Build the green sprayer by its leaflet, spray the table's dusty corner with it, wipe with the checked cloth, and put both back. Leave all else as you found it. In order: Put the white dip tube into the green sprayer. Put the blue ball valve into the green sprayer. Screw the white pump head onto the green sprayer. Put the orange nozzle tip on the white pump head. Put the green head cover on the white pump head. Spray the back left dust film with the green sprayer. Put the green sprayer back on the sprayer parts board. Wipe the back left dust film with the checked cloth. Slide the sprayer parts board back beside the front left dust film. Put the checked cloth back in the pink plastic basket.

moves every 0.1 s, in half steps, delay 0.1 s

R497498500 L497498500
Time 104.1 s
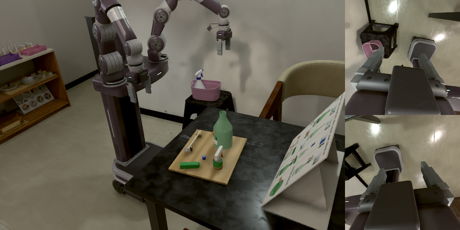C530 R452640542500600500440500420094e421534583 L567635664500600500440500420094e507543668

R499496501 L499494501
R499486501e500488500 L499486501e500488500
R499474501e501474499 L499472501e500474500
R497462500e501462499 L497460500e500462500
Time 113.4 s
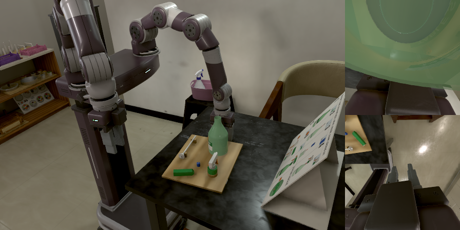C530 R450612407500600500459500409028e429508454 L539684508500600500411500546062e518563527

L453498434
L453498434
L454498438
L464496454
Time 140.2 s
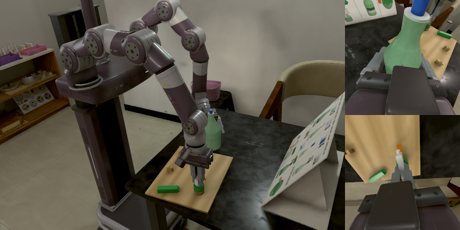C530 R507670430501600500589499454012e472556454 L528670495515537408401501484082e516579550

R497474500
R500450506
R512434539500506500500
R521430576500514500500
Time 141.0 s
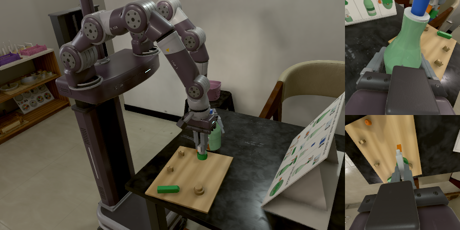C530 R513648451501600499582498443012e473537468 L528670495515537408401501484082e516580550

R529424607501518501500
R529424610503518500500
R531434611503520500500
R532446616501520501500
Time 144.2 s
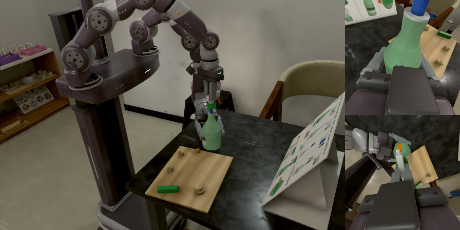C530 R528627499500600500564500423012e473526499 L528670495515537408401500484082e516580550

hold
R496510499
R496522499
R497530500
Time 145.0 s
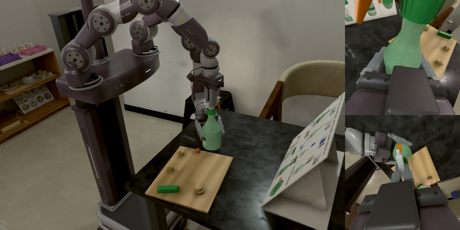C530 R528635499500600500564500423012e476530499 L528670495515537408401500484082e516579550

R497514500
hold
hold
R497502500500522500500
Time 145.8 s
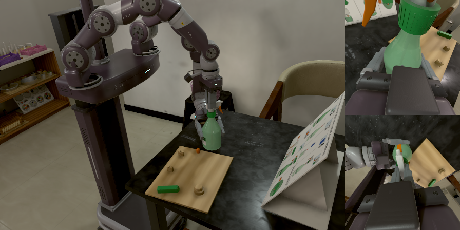C530 R527637499500600500529500404012e477531499 L528670495515537408401501484082e516580550

R499502501500610500500
R499502501499612499500
R497502500500612497500
R497502500500612497500
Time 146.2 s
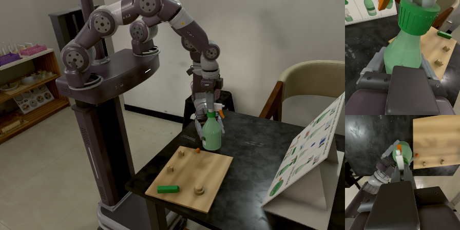C530 R528637499499600500451499413012e477532499 L528670495515537408401500484082e516580550

R499502499500610497500
R500502500500610500500
R500502500499610499500
R499502501499610499500
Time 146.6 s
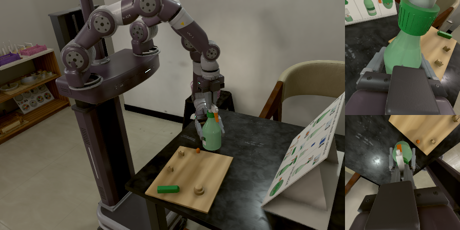C530 R528637499499600500403499474012e477532499 L528670495515537408401500484082e516579550

R497502500500610497500
R499502499500610497500
R499502499500610497500
R500502500499610499500
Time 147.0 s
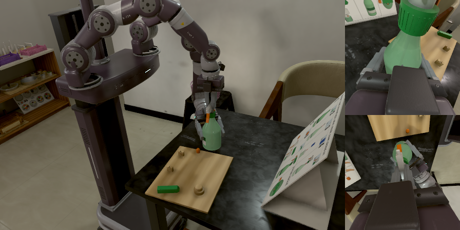C530 R528637499499600500414500552012e477532499 L528670495515537408401501484082e516580550

R500502500499606499500
R497502500500588497500
R497502500500562497500
R499502499500534497500
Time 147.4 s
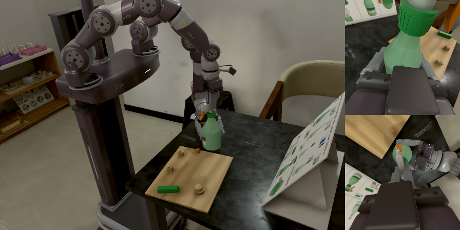C530 R528637499500600500466500594012e477532499 L528670495515537408401501484082e516580550

R500502500500512500532
hold
R497500500
R497496500500500497500
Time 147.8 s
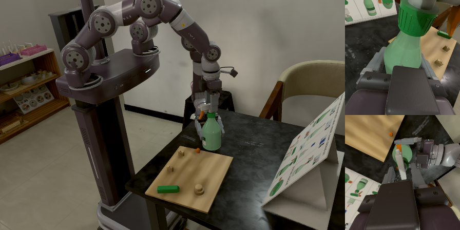C530 R528638499499600500475500597044e477533499 L528670495515537408401500484082e516579550

R497494500
R497472500
R496452499500496500500
R496460499500480500500
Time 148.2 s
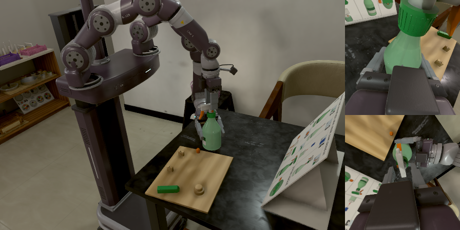C530 R528634499500600500475500597044e476531499 L528670495515537408401500484082e516579550

R497482500500456500500
R497494500500428500500
R497498500501406501500
R497498500501396501500
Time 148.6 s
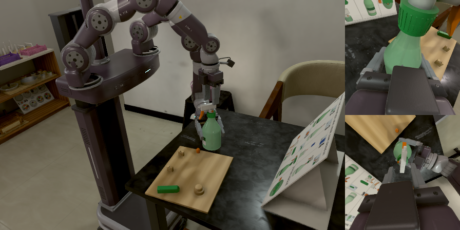C530 R528631499500600500440500580044e475528499 L528670495515537408401500484082e516580550

R497498500500394500500
R496498501501394499500
R496498501501394501500
R496498499501394501500
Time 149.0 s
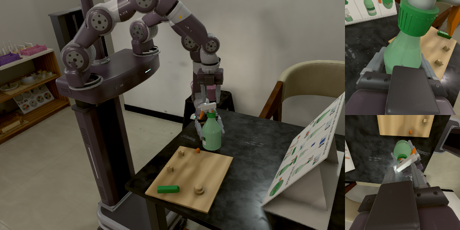C530 R528631500500600500401500515044e474528499 L528670495515537408401500484082e516579550

R496498499500394500500
R496498499501394499500
R497498500500394500500
R496498499500394500500
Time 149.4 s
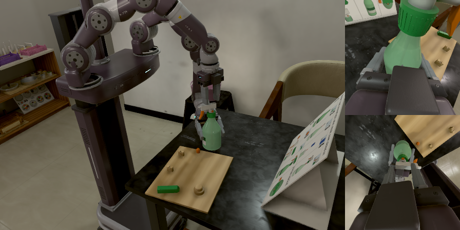C530 R528631499500600500419500441044e474528499 L528670495515537408401500484082e516579550

R496498499501394501500
R496498499501394501500
R497498500500394500500
R497498500500394500500
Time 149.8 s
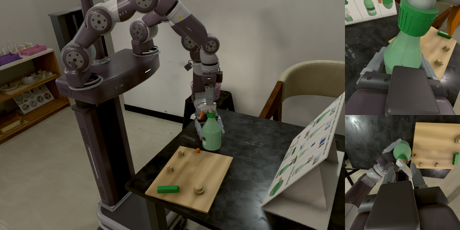C530 R528631499500600500484500401044e474528499 L528670495515537408401500484082e516579550

R499498499500394500500
R499498499500394500500
R497498497500394500500
R496498499500396500500
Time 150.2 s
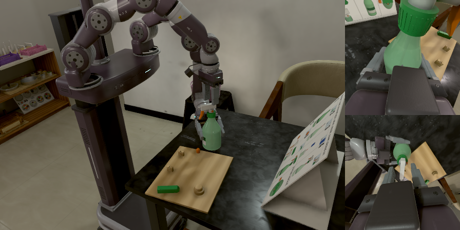C530 R528631499500600500558500418044e474528499 L528670495515537408401500484082e516579550

R497498500500394500500
R499498499501394501500
R499498499501394501500
R499498499501394499500
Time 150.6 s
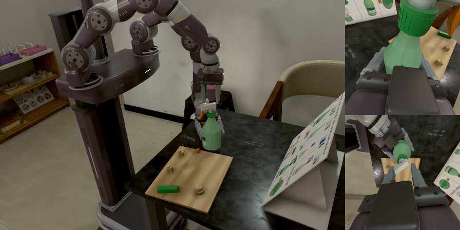C530 R528631499499600500598501483044e474528499 L528670495515537408401500484082e516579550

R497498500501396499500
R497498500500394500500
R499498501500394500500
R499498501501394499500
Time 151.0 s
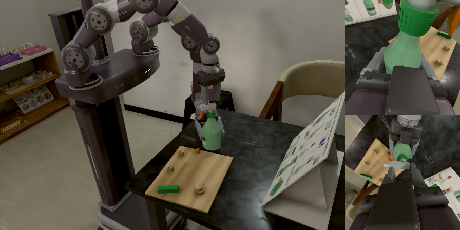C530 R528631499500600500582500557044e474528499 L528670495515537408401500484082e516579550

R497498500501398499500
R497498500500416500500
R497502500500440500500
R497514500500468500500
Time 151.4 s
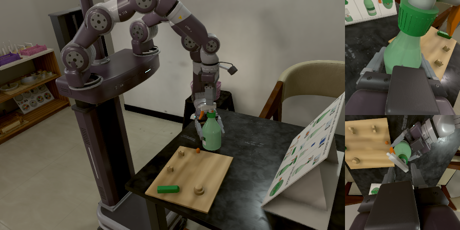C530 R528631499500600500530500596044e474528499 L528670495515537408401500484082e516579550

R497528500
R497532500
R497526500
R497514500
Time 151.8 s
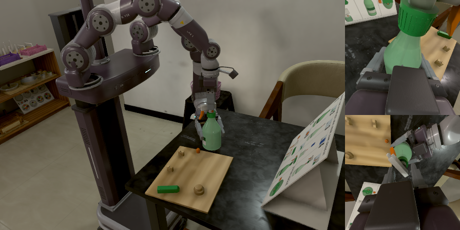C530 R528636499500600500521500598044e476532499 L528670495515537408401500484082e516579550

R496506499501500499460
R497500500501500499460
R497498500500500500461
hold
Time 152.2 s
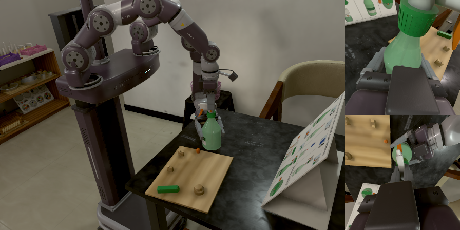C530 R528638499500600500521500598012e477533499 L528670495515537408401500484082e516579550

hold
hold
R497498497500526500500
R497498497499556499500
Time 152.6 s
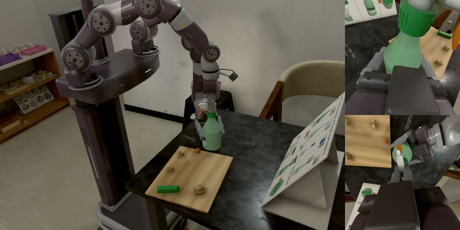C530 R528638499500600500522500597012e477533499 L528670495515537408401500484081e516580550

R497498497499582499500
R497498500499594499500
R497498500499602499500
R497498500499604499500
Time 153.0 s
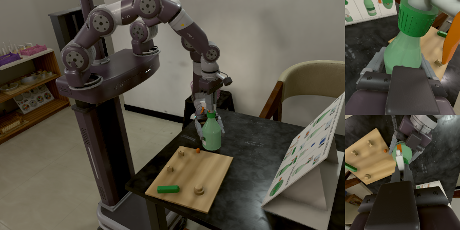C530 R528638499500600500574500567012e477533499 L528670495515537408401500484081e516579550

R496498499500604500500
R496498499500604500500
R497498500499604499500
R497498500499602499500
